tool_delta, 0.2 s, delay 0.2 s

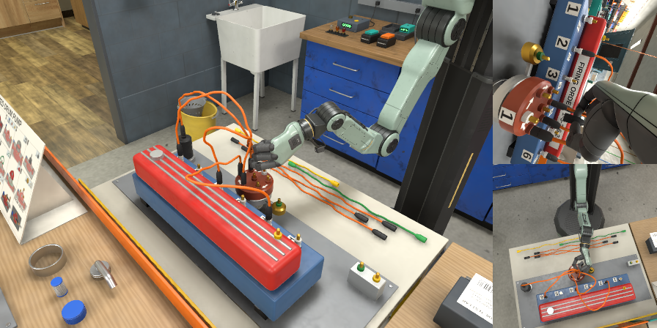R 8 622 884, -89 37 27, -30 0 -96, 1, tips 22 42 127, 25 70 130, 8 55 75, -14 52 67. Base. Camera 1618, 0 59 81, 100 1 0

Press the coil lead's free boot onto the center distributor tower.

R500499500500500500499t504528482i505473482m500500500r500500500 B500500500
